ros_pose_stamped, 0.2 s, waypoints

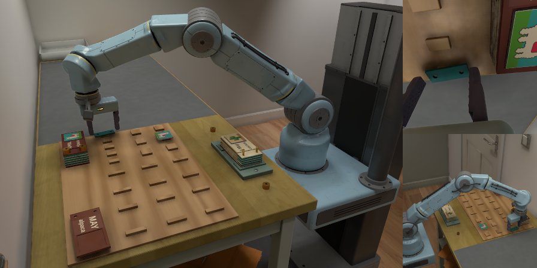R 669 -188 814, 1 0 -100, 99 11 1, 64. Camera 714 749 1247, -34 -83 -45, -92 38 -1
pose: {position: {x: 0.6692, y: -0.1884, z: 0.8138}, orientation: {x: 0.668, y: 0.744, z: 0.003, w: 0.004}}
gripper: {position: 0.0642}

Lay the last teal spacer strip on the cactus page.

pose: {position: {x: 0.6691, y: -0.1890, z: 0.8083}, orientation: {x: 0.673, y: 0.739, z: 0.003, w: 0.004}}
gripper: {position: 0.0552}
